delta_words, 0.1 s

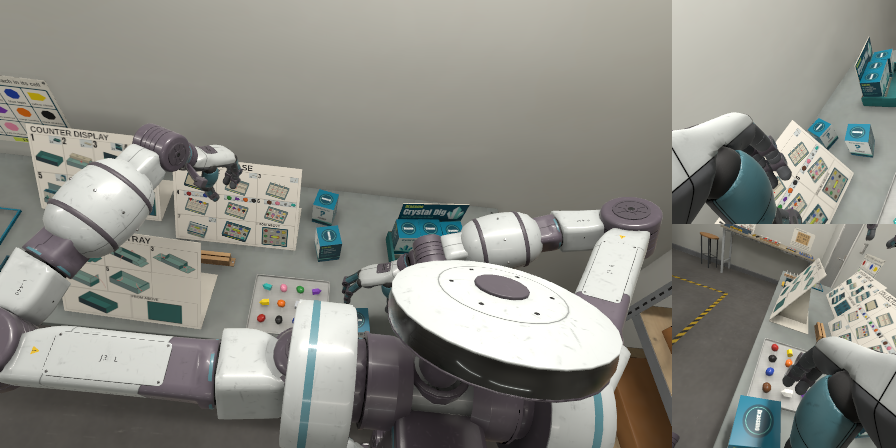R 195 1087 505, -4 98 -21, -97 1 25, 99, tips 22 -2 153, 30 118 154, 6 118 154. L -216 854 702, 0 100 0, -56 0 -83, 37, tips 22 -29 153, 30 -87 155, 6 -87 155. Base. Camera 1269, 8 81 58, 100 -9 0

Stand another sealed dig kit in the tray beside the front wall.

R left 26 down 7 near 24 ccw 13 tipleft 1 close 1t500500500i500499500m500499500 L right 0 tipaway 0t500500500m500501500 B500500500
